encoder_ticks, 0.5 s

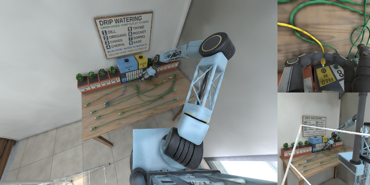R joints 31 55 44 95 -20 42 -96, 766 85 829, -2 36 -93, -34 87 35, 0, tips 0 -14 159, 30 109 168, 0 9 161, -30 109 168. Torso joints 463. Base. Head -2 54. Camera 14 202 1605, 59 -2 -81, -3 -100 0
2398,2678,2547,3131,1817,2532,956,0,0,-14,159,30,109,168,0,9,161,-30,109,168,463,0,0,2048,2030,2659

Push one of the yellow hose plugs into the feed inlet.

2393,2681,2545,3134,1814,2520,960,0,0,-10,156,30,105,171,0,1,157,-30,106,171,463,0,0,2048,2030,2659
